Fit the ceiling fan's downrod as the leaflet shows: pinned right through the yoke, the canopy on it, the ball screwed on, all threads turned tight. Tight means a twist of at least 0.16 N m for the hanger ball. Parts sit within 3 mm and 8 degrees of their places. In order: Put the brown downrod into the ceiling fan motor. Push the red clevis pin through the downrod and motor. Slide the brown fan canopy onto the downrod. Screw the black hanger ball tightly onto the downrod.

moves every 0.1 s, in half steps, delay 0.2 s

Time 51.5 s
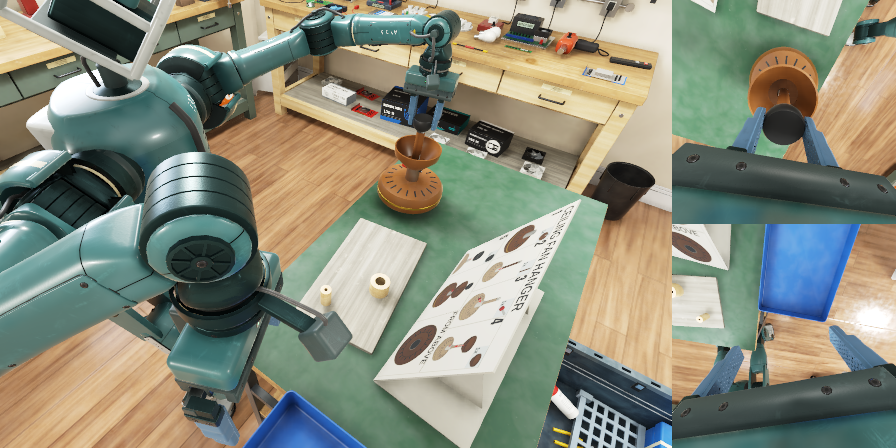C545 R481595290501600500479500402110e414574277 L555621454499600500421499561047e493582492

L502506500500610498500
L502506500500608498500e498500502
L502506500498610498500
L502506498498604498500
L502506498498566498500
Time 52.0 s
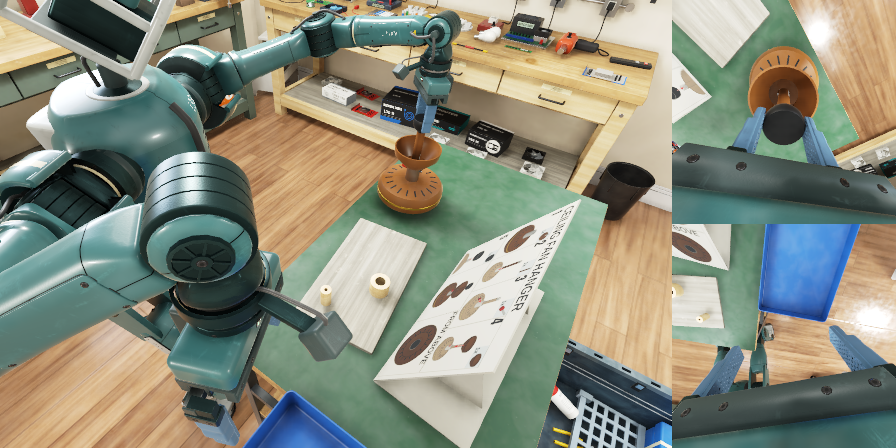C545 R481595290501600500479500402110e414574277 L555621454499600501509499600047e493582492

L500506498498524500500
L500506500498506500500
hold
hold
L500506498498496502510
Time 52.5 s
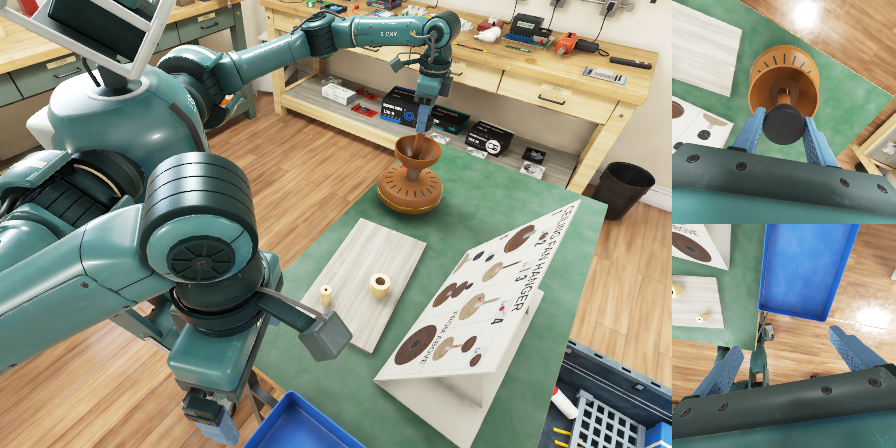C545 R481595290501600500479500402110e414574277 L555621454500600500537500593047e493583492

L500506498500486502509
L500504498500448500500
L500500500498410500500
L500500502498394502500
L500500500500390502500
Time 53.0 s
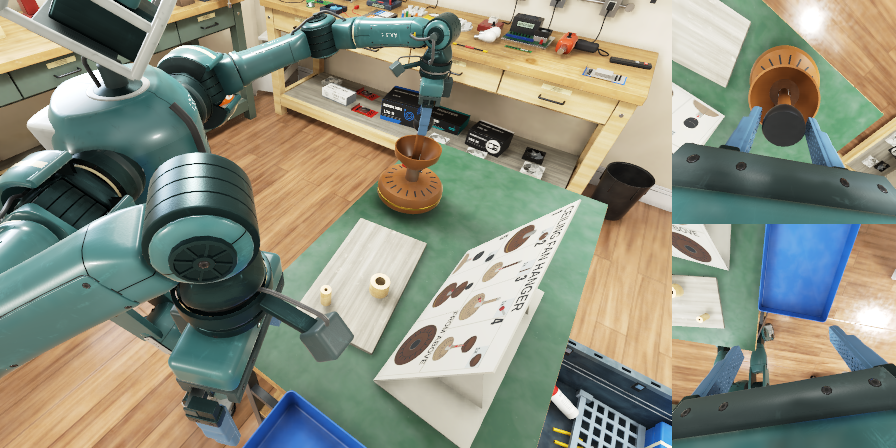C545 R481596290501600500479500402110e414574277 L555622454500600500501500600056e493583492

L500500498500390502500e496490501
L500500500500390500500
L500498500500388500500
L500500500498388502500
L500500500498388502500
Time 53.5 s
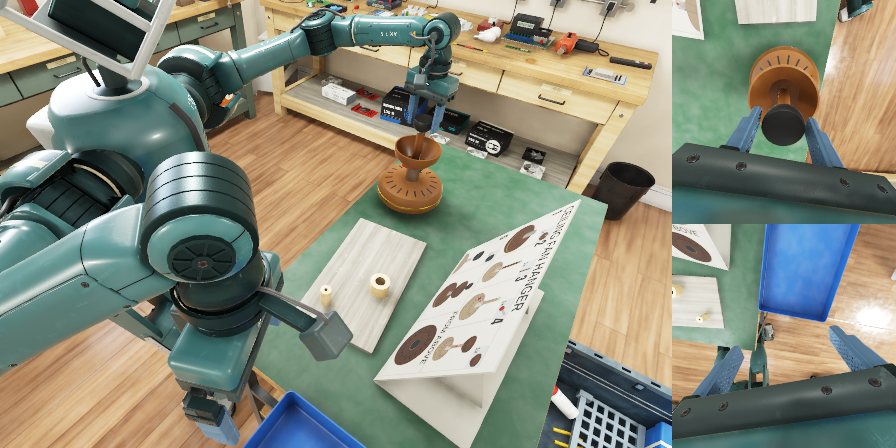C545 R481595290501600500479500402110e414574277 L555622454500600500421500562056e493581492

L500500500500390502500
L500500500500388502500
L500500500500388502500
L500500500500388500500e496492502
L500500500500388500500
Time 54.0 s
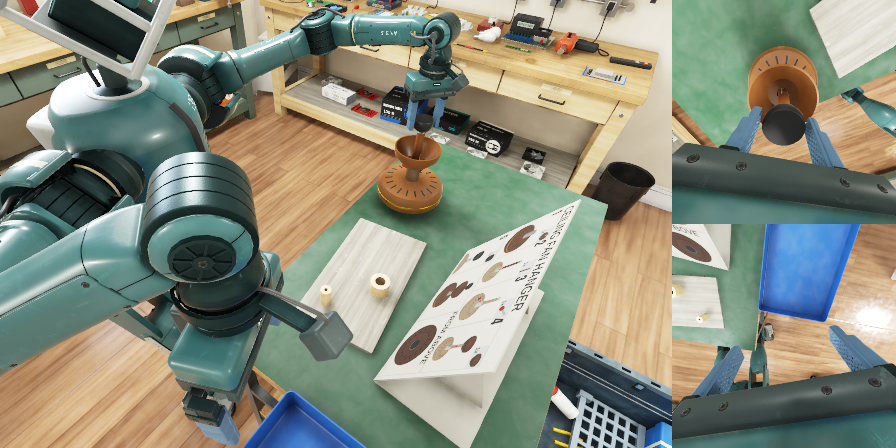C545 R481596290501600500479500402110e414574277 L555622454499600500407499464056e492581492

L500500500500388502500
L500500500500390502500
L500500500500390502500
L500500500500390502500e498486496
L500500500500388502500
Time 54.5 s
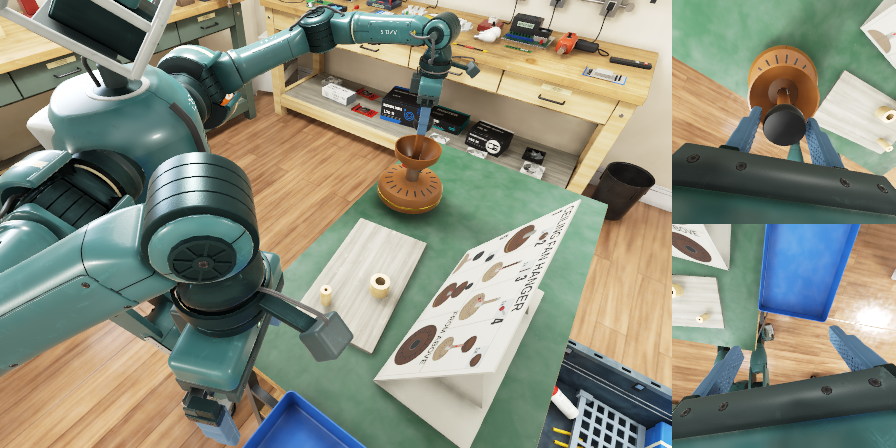C545 R481596290501600500479500402110e414574277 L555622454500600500494500400056e492579492

L500498500500388500500
L500500500500388500500
L500500500500388502500
L500500498498390502500
L500500500500388502500
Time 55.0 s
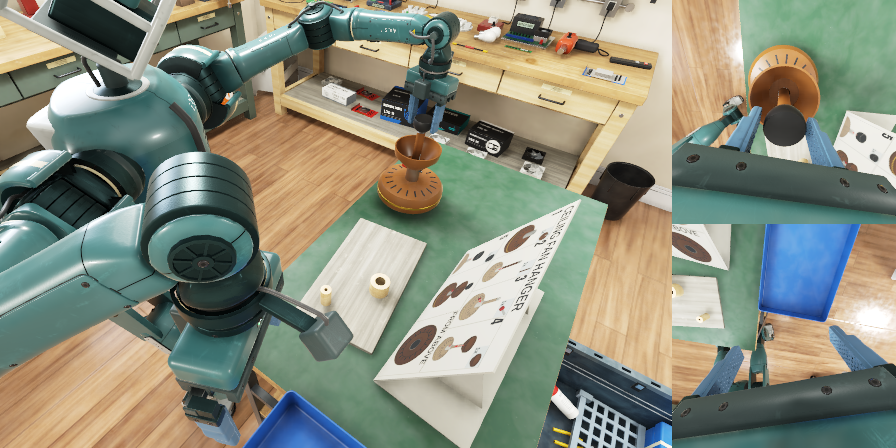C545 R481595290501600500479500402110e414574277 L555622454500600500583500444056e491577492

L500500500500388502500
L500500498500390502500
L500500500500390502500
L500500500500396500487
L500500500500436500500e496490499
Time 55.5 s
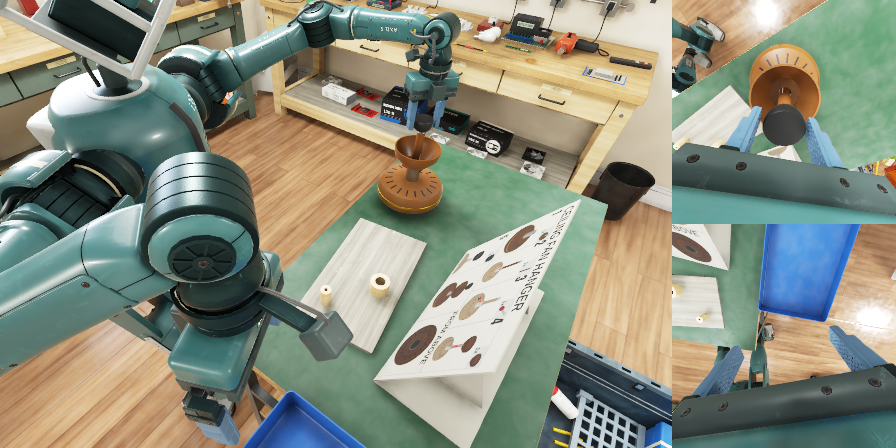C545 R481596290501600500479500402110e414574277 L555622454499600500590501543056e491576491

L500500500500486500500
L500500500500544500500
L500500500500590500500
L500500502500610500495
L500500502500610498500
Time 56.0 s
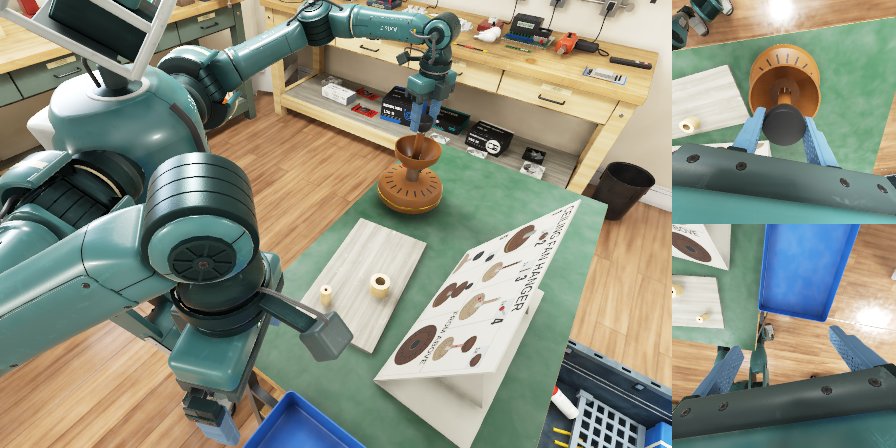C545 R481596290501600500479500402110e414574277 L555622454500600501588500547047e491575491

L500500500500612498500
L500500500500612498500
L502500500500614498500
L502500500500612498500e498500502
L500500498499612496500
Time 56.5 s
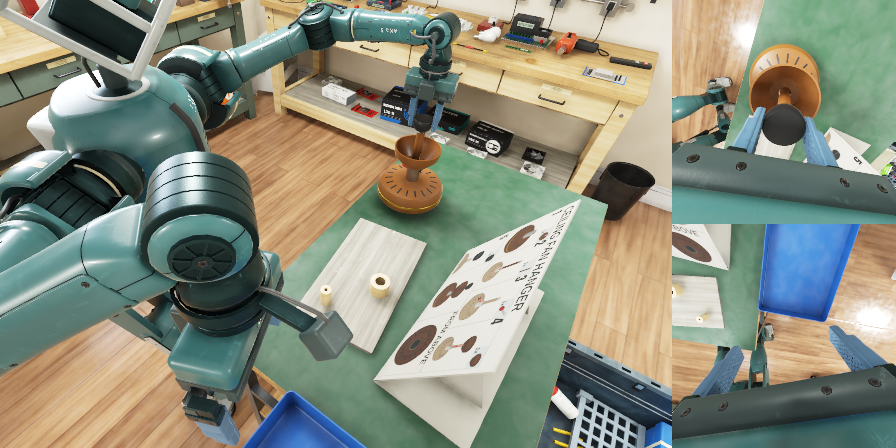C545 R481596290501600500479500402110e414574278 L555622454499600500585501448047e491577492

L500500498499612496500
L502500500498610496500
L502500500498612498500
L502500498498612498500
L500500498498612498500
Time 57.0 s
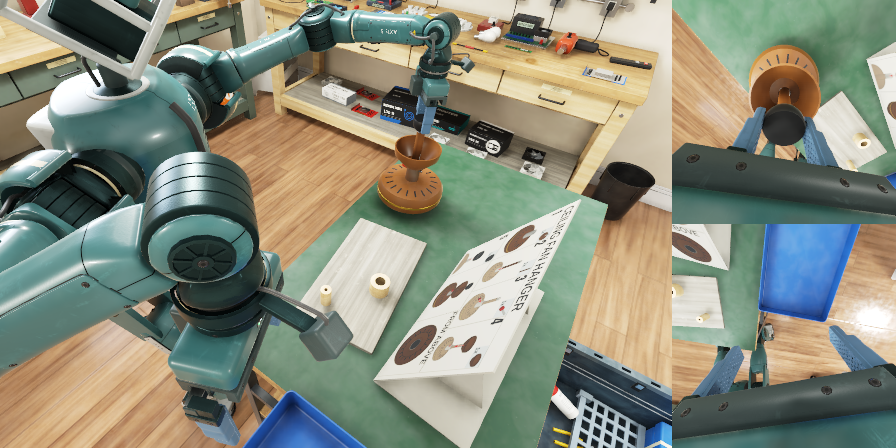C545 R481596290501600500479500402110e414574277 L555622454499600501487501401047e492579492

L500500498498614498500
L500500498498612498500
L500500498498610498500e500500502
L500500498498610500500
L498500500500612500500
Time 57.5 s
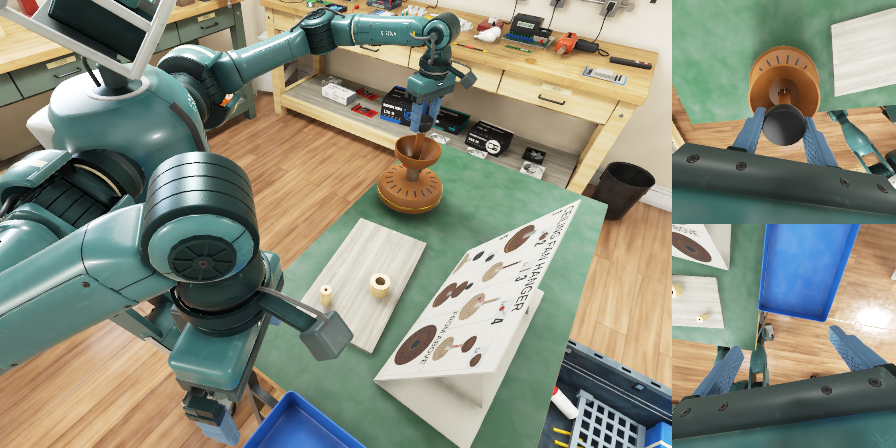C545 R481595290501600500479500402110e414574277 L556622454500600500408500461047e492581492

L498500500500612500500
L498500500500610500500
L500500500500612500500
L500500500500612500500
L500500500500612500500
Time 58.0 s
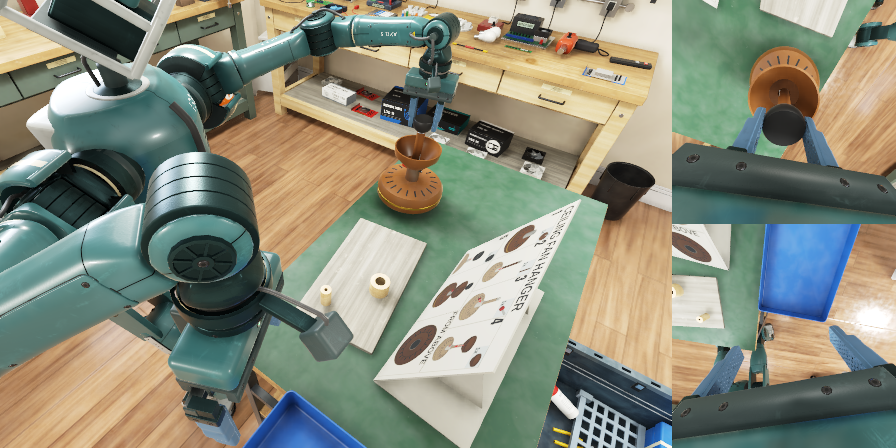C545 R481596290501600500479500402110e414574277 L556622454500600500419500559047e493582492

L500500500500614498500
L500500500500612498500e498498500
L500500500500612498500
L500500500500606498500
L500500500500566498500
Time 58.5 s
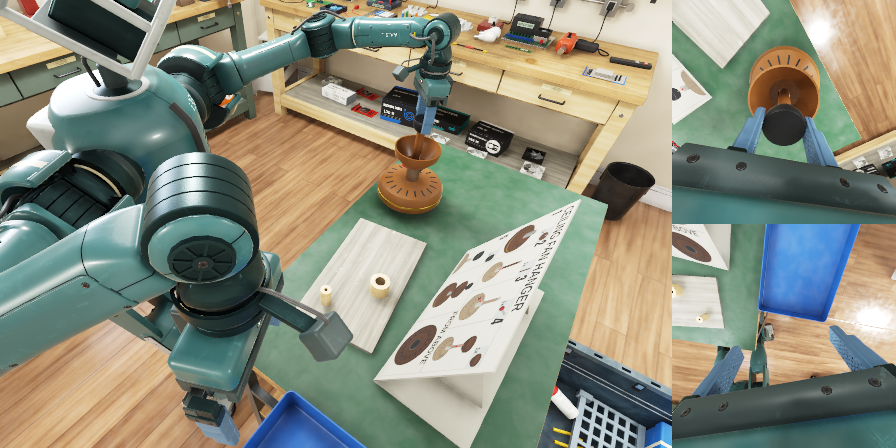C545 R481596290501600500479500402110e414574277 L555622454499600500511500599047e493583492

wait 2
L500500500500500500500
hold
L500500500500500500510
L500500500500496500509
L500500500500486500500
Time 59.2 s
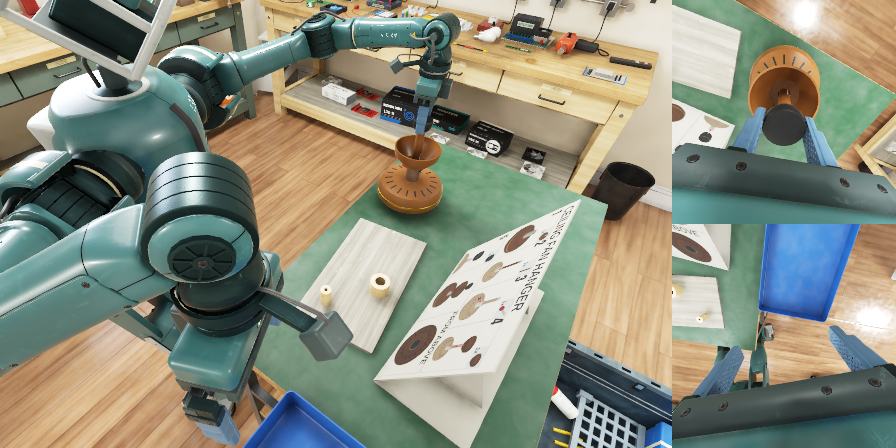C545 R481596290501600500479500402110e414574278 L555622454499600500539500592047e493583492

L500500500500448500500
L500500500498410502500
L500500500498394502500
L500500500500390502500
L500500500500390502500e498490500
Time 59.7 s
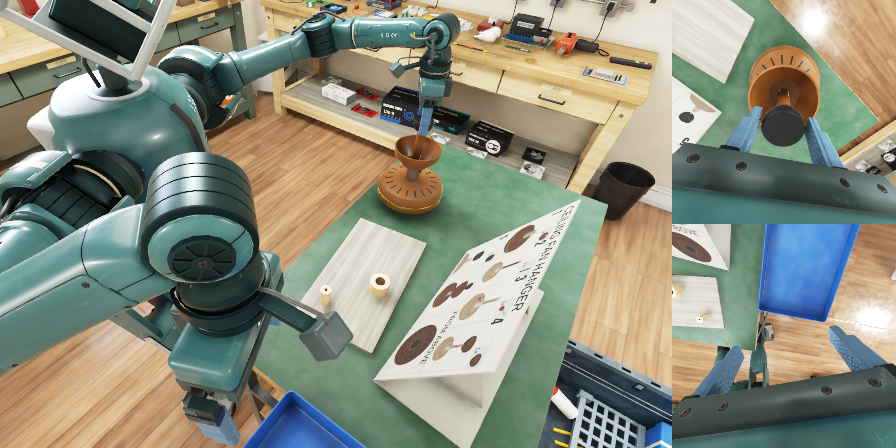C545 R481596290501600500479500402110e414574278 L555622454499600500493500600056e493583492

L500500500500388502500
L500500500500390500500
L500500498500388500500
L500500500500388502500
L500500500500390502500
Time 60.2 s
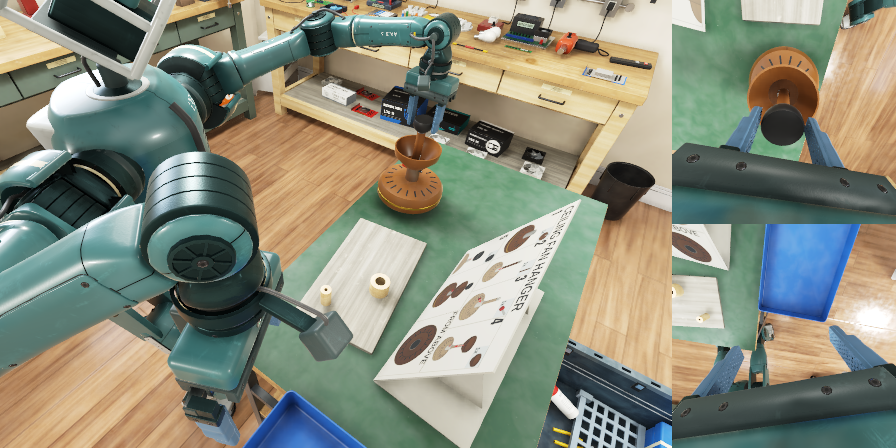C545 R481596290501600500479500402110e414574277 L555622454499600500416499555056e493582492

L500500500500388502500
L500500500500390500500
L500500500500390500500e498490500
L500500500500388502500
L502498500498388502500
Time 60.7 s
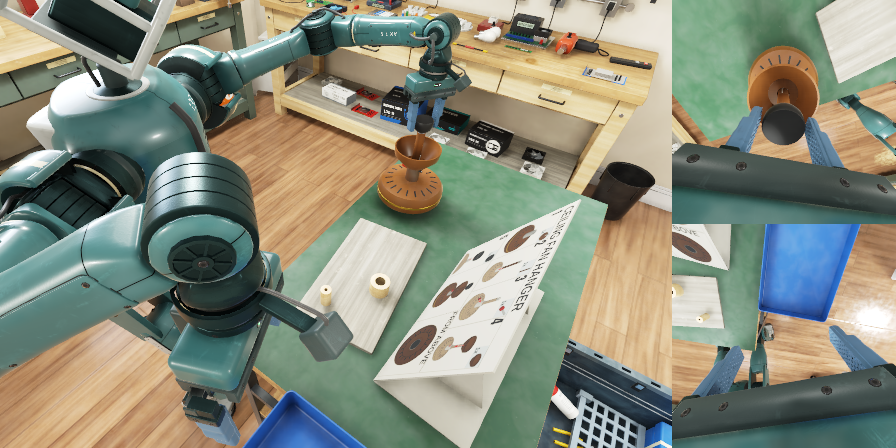C545 R481596290501600500479500402110e414574277 L555622454500600500416500447056e492580493

L500500500498390500500
L500500500500388500500
L500500500500390502500
L500500500500390502500e498488496
L500500500500388502500
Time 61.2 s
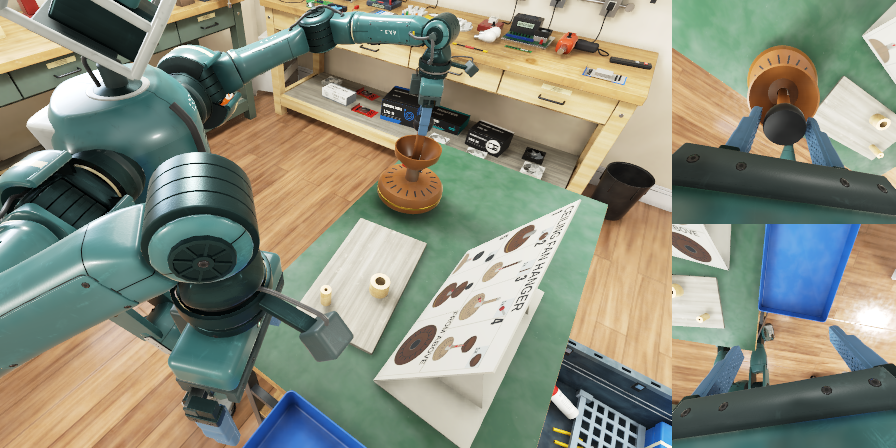C545 R481596290501600500479500402110e414574277 L555622454500600500493500400056e492580493

L500498500500390502500
L500500500500390502500
L500500500500390502500
L500500498500388502500
L500500500500390500500
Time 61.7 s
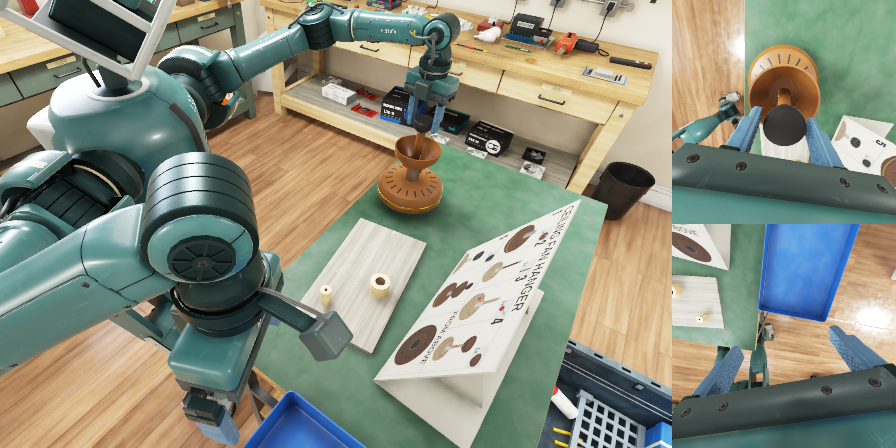C545 R481596290501600500479500402110e414574278 L555622454500600500587501451056e491577492

L500500500500388500500
L500500500498388502500e496488499
L500500500498398502487
L500500500500438500500
L500500500500488500500
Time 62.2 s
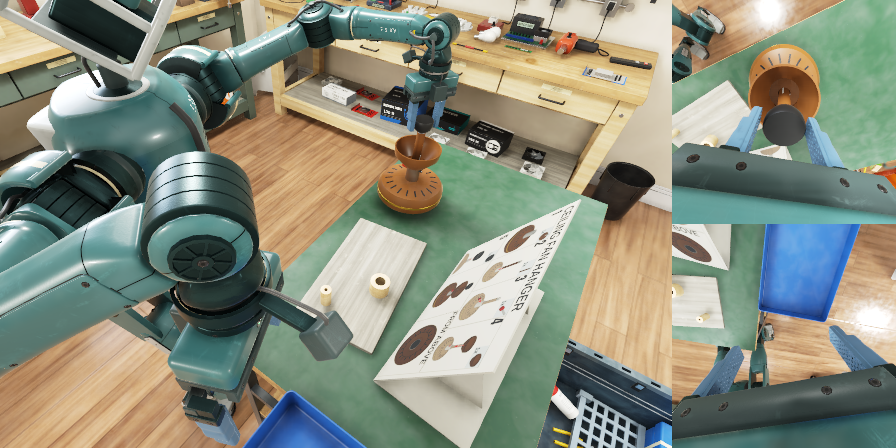C545 R481595290501600500479500402110e414574277 L555622454499600500587500550056e491575491

L500500500500546500500
L500500500500588500500
L500500500500606498494
L500500500500614498500
L500500500500612498500
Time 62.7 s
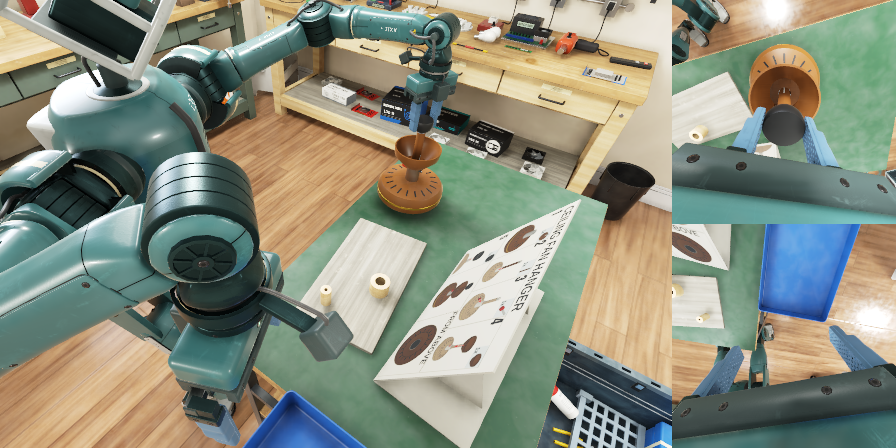C545 R481596290501600500479500402110e414574277 L555622454499600500596501526047e491576492

L500500500500612498500
L500500500500614498500
L502500500500612498500e500500500
L502500500499612496500
L500500498499612496500
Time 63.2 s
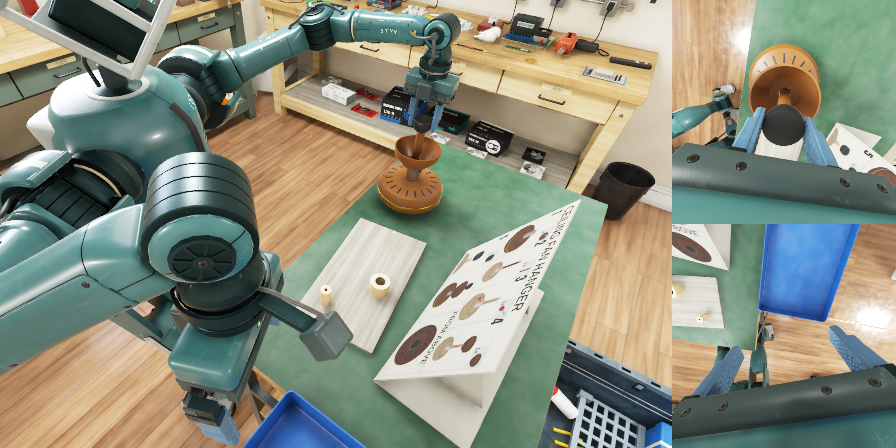C545 R481596290501600500479500402110e414574277 L555622454499600501571501430047e492578492

L500500498498614498500
L502500498498612498500
L502500498498612498500
L500500498498614498500
L500500498498612498500
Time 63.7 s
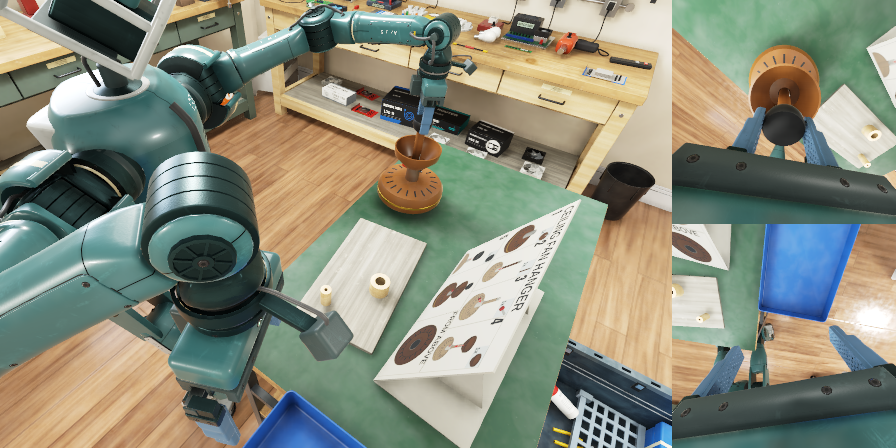C545 R481596290501600500479500402110e414574277 L555622454499600501486501401047e492579492

L500500498498612498500
L498500500498610500500e498500502
L498500500498612500500
L498500500500612500500
L500500500500612500500
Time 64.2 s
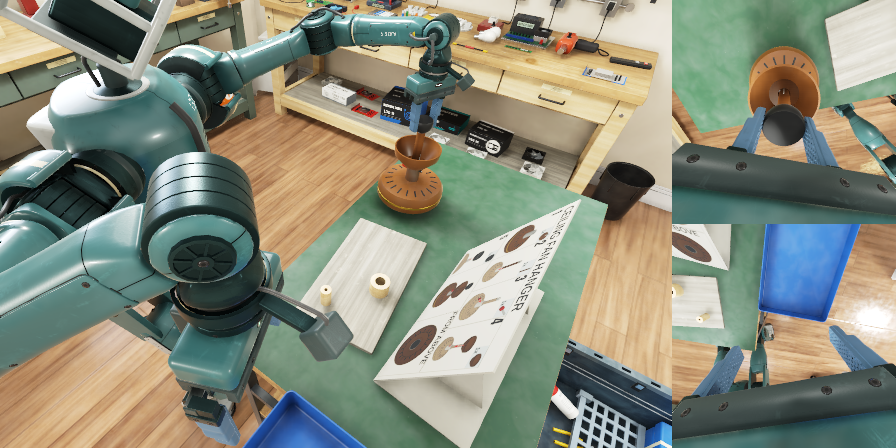C545 R481596290501600500479500402110e414574277 L556622454500600500404500472047e492581493

L500500500500614500500
L500500500500612500500
L500500500500610498500
L500500500500610498500
L500500500500614498500
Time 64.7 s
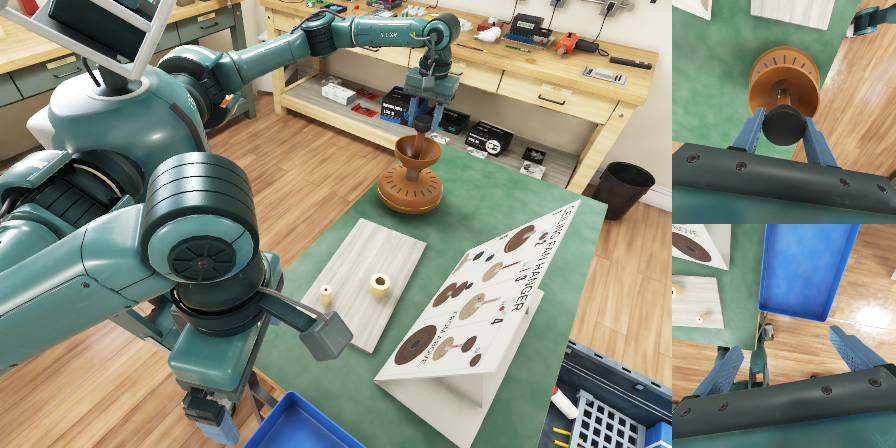C545 R481596290501600500479500402110e414574277 L556623454499600500427500569047e493583492

L500500500500614498500e500498500
L500500500500612498500
L500500500500604498500
L500500498500566498500
L500500498500524500500
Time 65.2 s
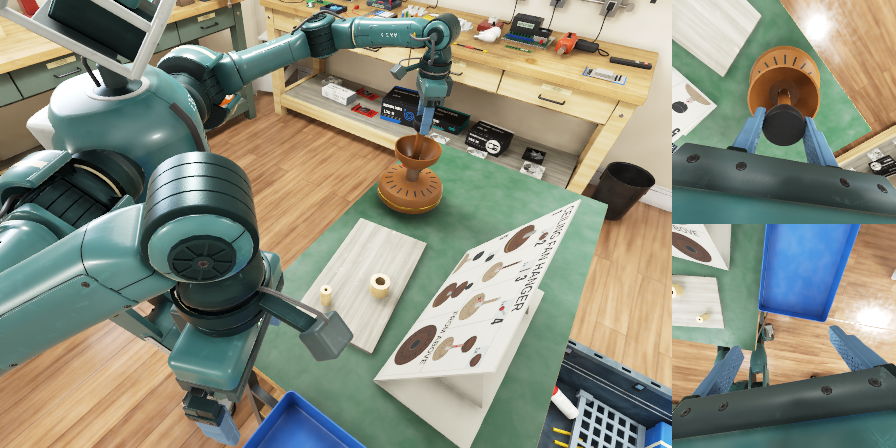C545 R481595290501600500479500402110e414574277 L555623454499600500522500597047e493583493

L500500500500504500500
hold
L500500500500498500510
L500500500500496500509
L500500500500486500500
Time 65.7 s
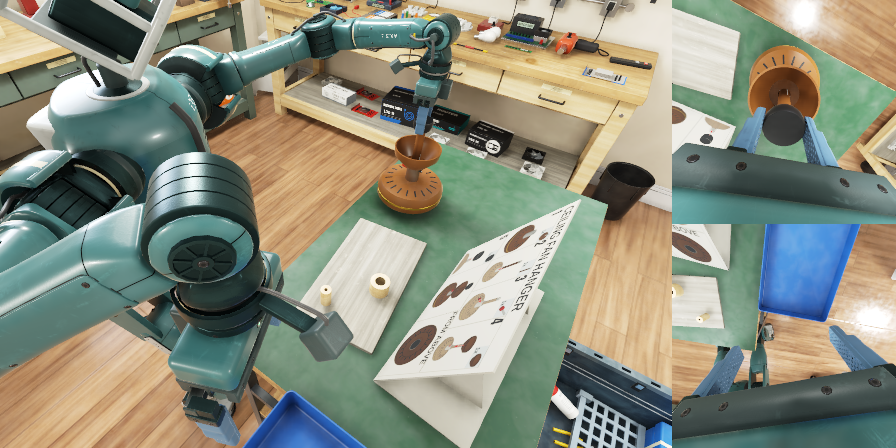C545 R481596290501600500479500402110e414574277 L555623454499600500541500591048e493583492

L500500500500448500500
L500500500500410500500
L500500500498394502500
L500500500498390502500
L500500500500390502500e496490501
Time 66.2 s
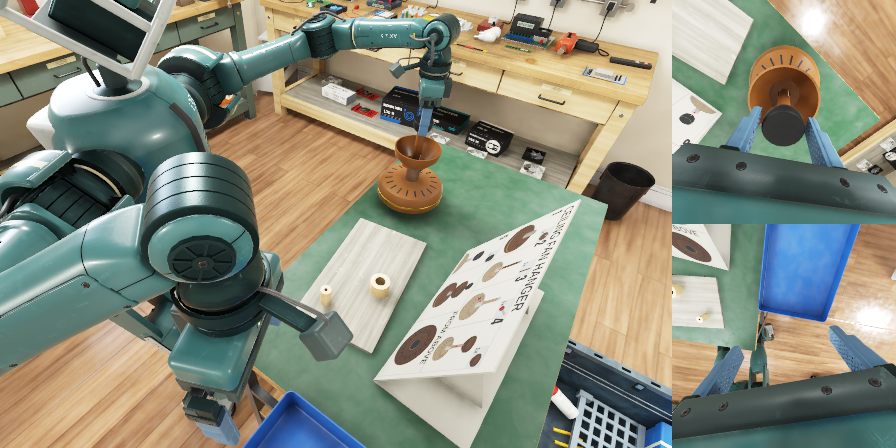C545 R481596290501600500479500402110e414574277 L555623454500600500495500600056e493583493

L500500500500388502500
L500500500500388502500
L500500500500390500500
L500500500500388500500
L500500500500390502500
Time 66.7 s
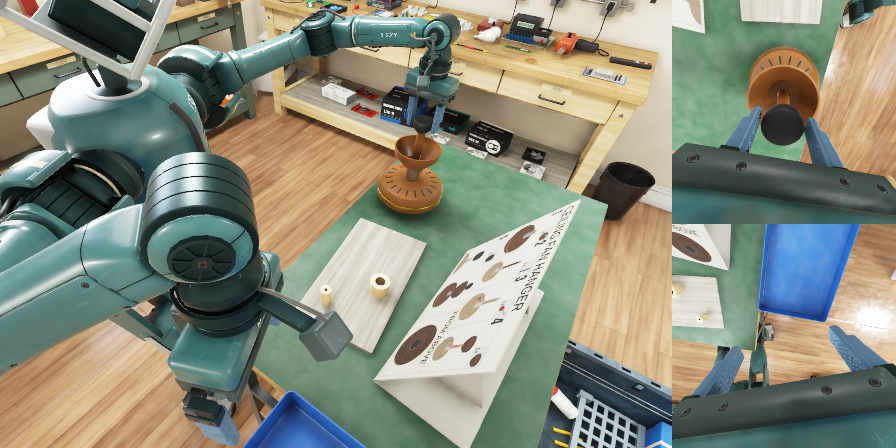C545 R481596290501600500479500402110e414574277 L555623454499600500417499556056e493582492

L500500500498390502500
L500500498500390502500
L500500500500388502500e498490498
L500500500500390500500
L500500500500388500500
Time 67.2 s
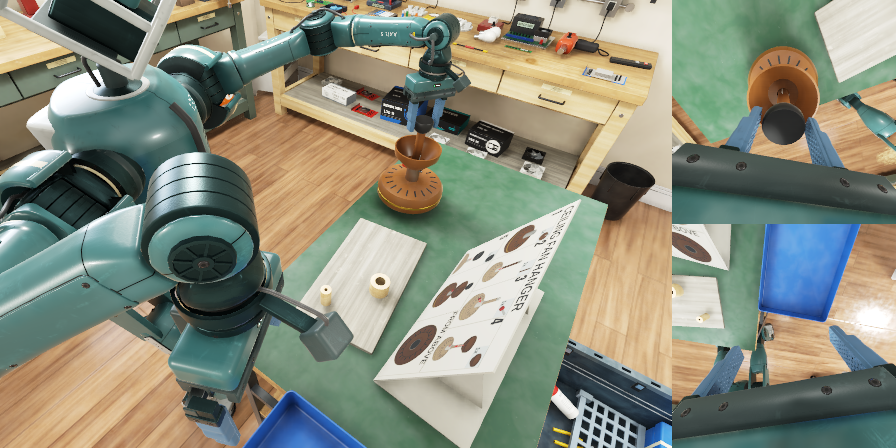C545 R481596290501600500479500402110e414574277 L555623454499600500410499457056e492581493

L500500500500388502500
L502500500500388502500
L500500500500390502500
L500500500500388502500
L500500500500390500500e496488501
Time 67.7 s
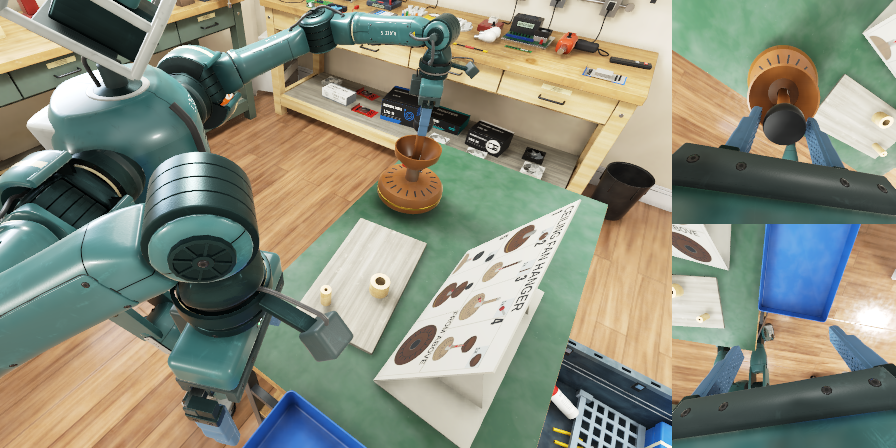C545 R481596290501600500479500402110e414574277 L556623454500600500501500400056e492580492

L500500500500388500500
L500498500500388502500
L500500500498388502500
L500500500498390502500
L500500500500390502500
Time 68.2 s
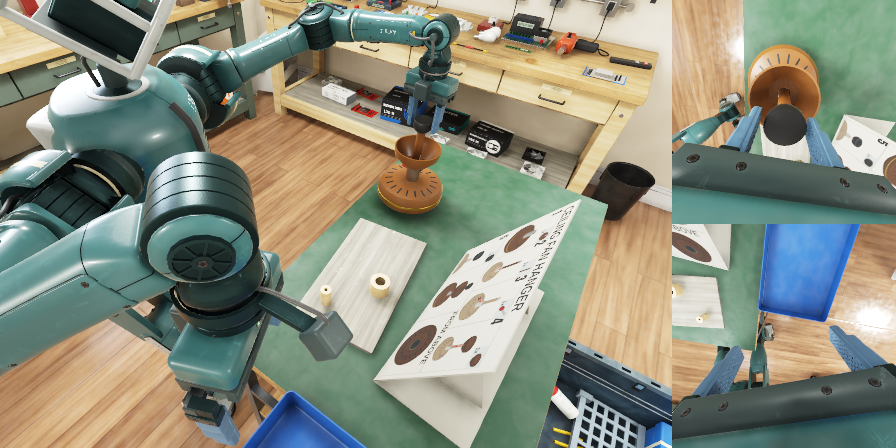C545 R481595290501600500479500402110e414574277 L555623454500600501581501441056e491578492

L500500500500388502500
L500500498500388502500e496488497
L500500500500396502487
L500500500500438500500
L500500500500486500500
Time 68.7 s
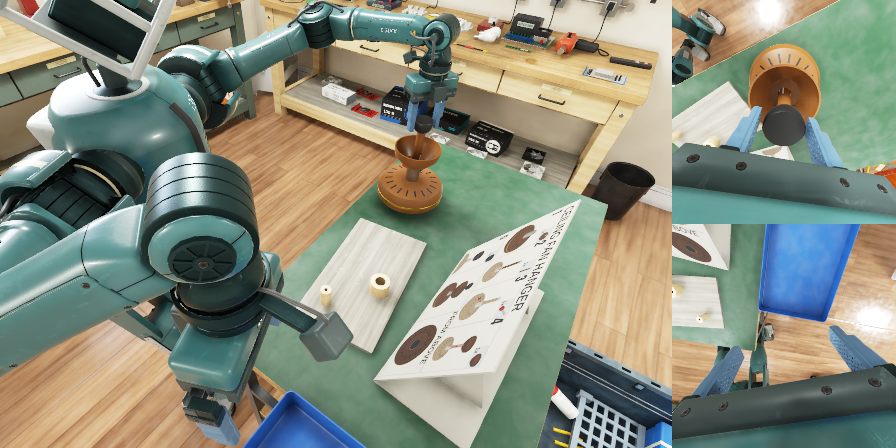C545 R481596290501600500479500402110e414574277 L555623454499600500592501540056e491576492

L500500500500544500500
L500500500500588498500
L500500500500608498494
L500500500500614498500
L500500500500612498500
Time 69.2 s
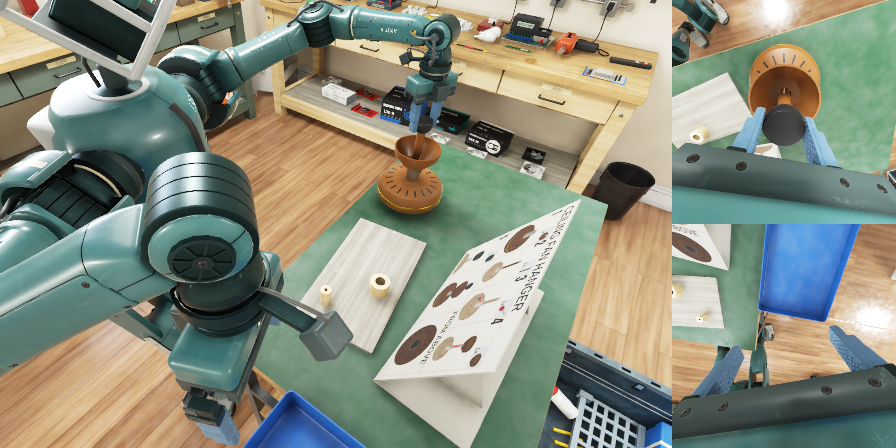C545 R481596290501600500479500402110e414574277 L555623454500600500597500525047e491577492

L500500500500612498500
L502500500500612498500
L502500500499610496500e500498502
L500500500499610496500
L502500498499612496500
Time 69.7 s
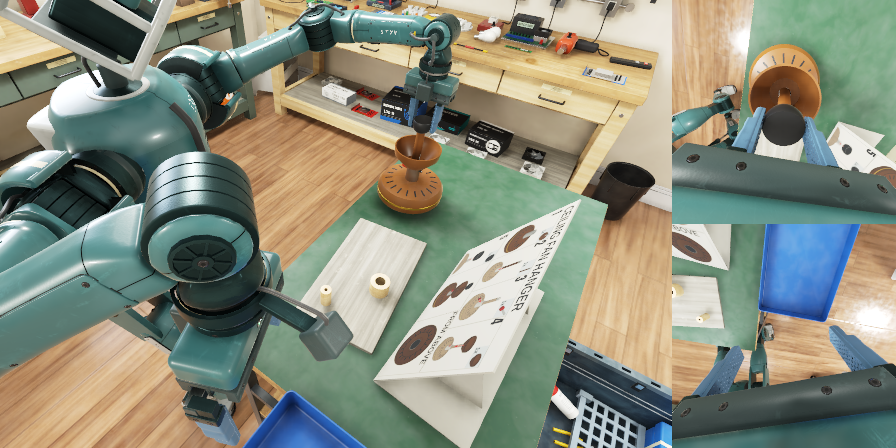C545 R481595290501600500479500402110e414574277 L555623454499600501570501429047e492578492

L502500498498612498500
L502500498498612498500
L500500498498612498500
L500500498498612498500
L500500498498612498500
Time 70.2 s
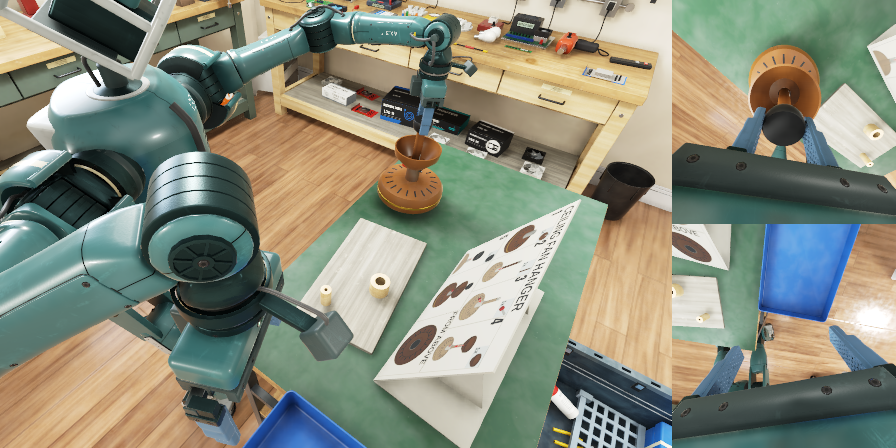C545 R481596290501600500479500402110e414574277 L556623454499600501484501401047e492579492

L500500498498610498500
L498500500498610500500
L498500500498610500500e502500500
L500500500498612500500
L500500500500610500500
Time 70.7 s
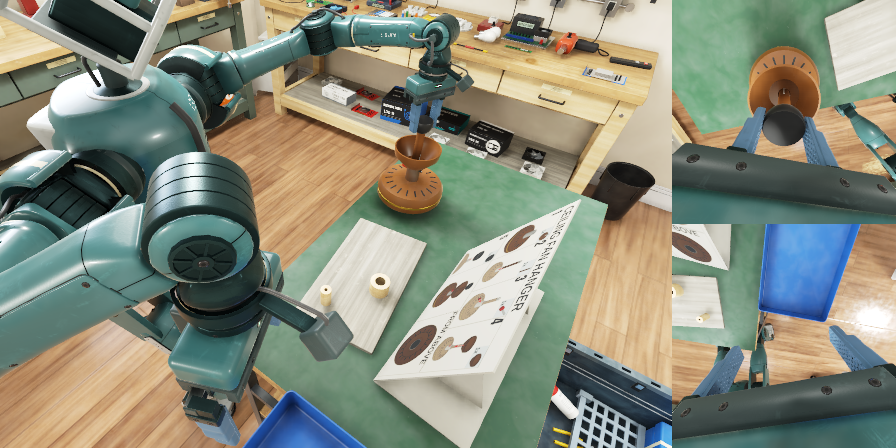C545 R481596290501600500479500402110e414574277 L556623454500600500404500474047e492581493

L498500498500612500500
L498500500500612500500
L500500500500610500500
L500500500500614498500
L500500500500612498500
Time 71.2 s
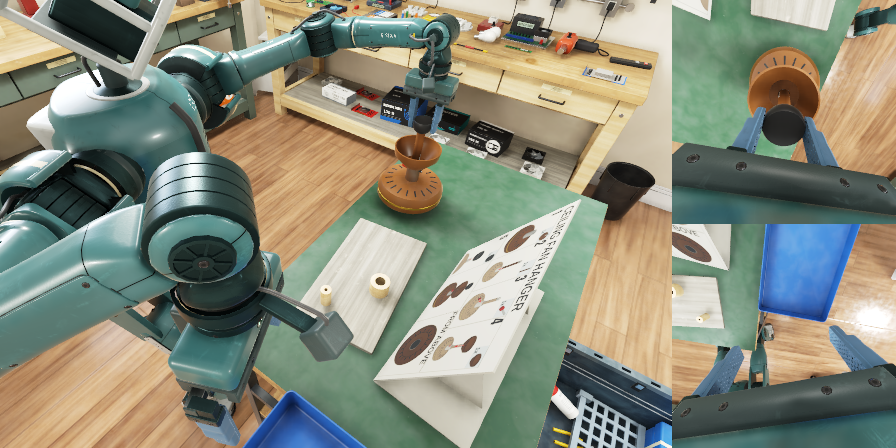C545 R481596290501600500479500402110e414574277 L555623454499600500428500569047e493583493

L500500500500612498500e500498500
L500500500500612498500
L500500500500604498500
L500500500500564498500
L502500500500524498500
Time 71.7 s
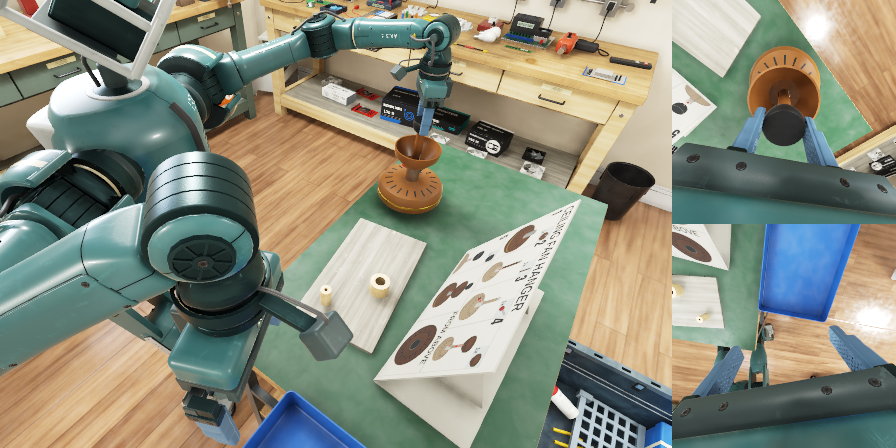C545 R481596290501600500479500402110e414574277 L555623454499600500523500597047e493583492

hold
hold
L500500500500496500510
L500500500500486500509
L500500500500448500500
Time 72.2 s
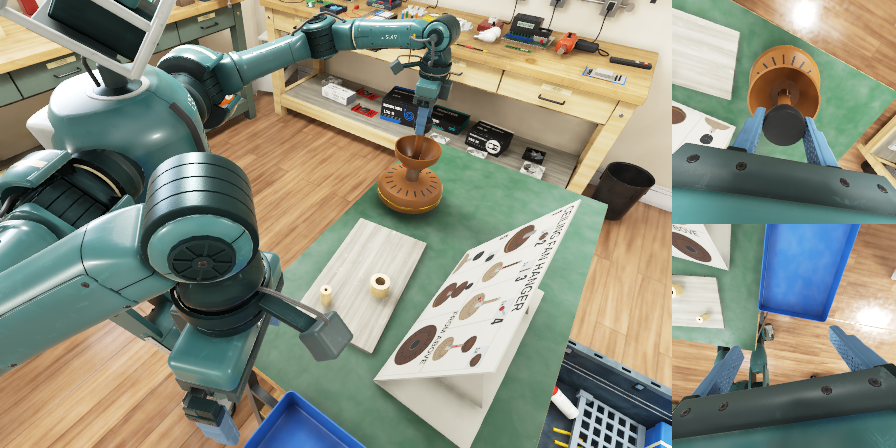C545 R481596290501600500479500402110e414574277 L555623454499600500541500591047e493584492

L500500500500410500500
L500500500500392502500
L500500500498390502500
L500500500500390500500e498488500
L500500500500388500500
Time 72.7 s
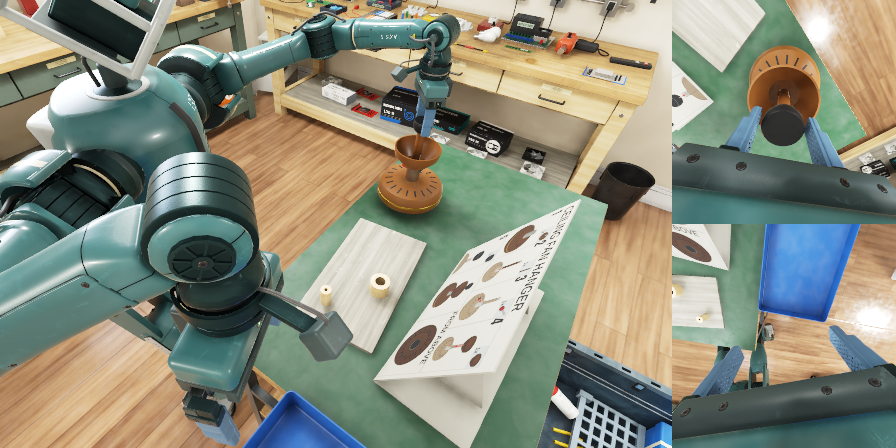C545 R481596290501600500479500402110e414574277 L555623454499600500475500597056e493584492

L500498498500390502500
L500500500498388502500
L500500500498388502500
L500500500500390502500
L500500500500390502500
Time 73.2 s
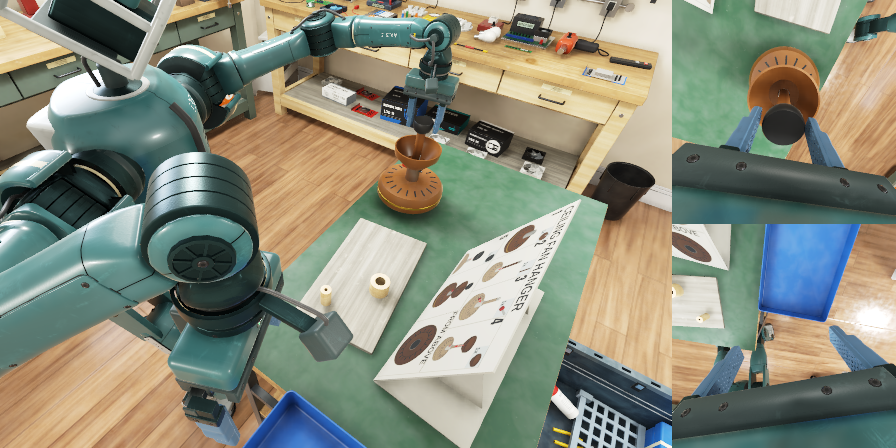C545 R481596290501600500479500402110e414574277 L556623454499600500407499537056e493582492

L500500500500388500500
L500500500500388500500
L500500500500388502500e498490498
L500500500500388502500
L500500500500388502500
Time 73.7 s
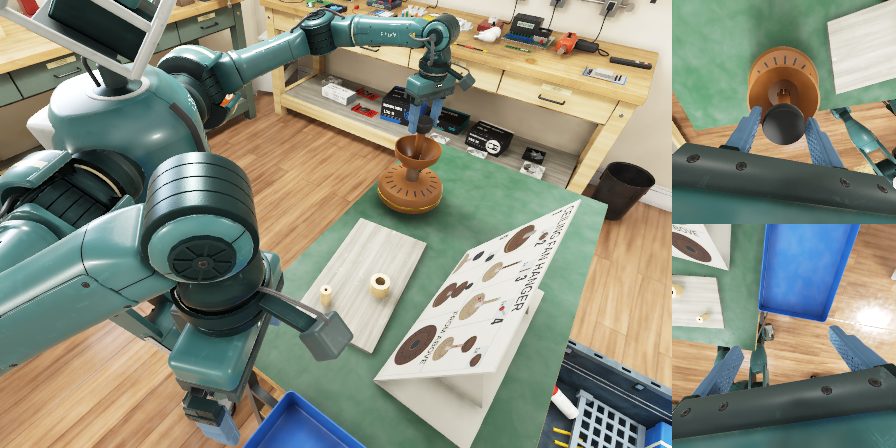C545 R481595290501600500479500402110e414574277 L555623454500600500427500432056e492581493

L500500500500390502500
L500500500500390502500
L500500500500390500500
L500500500500396500500
L500500500500436500500
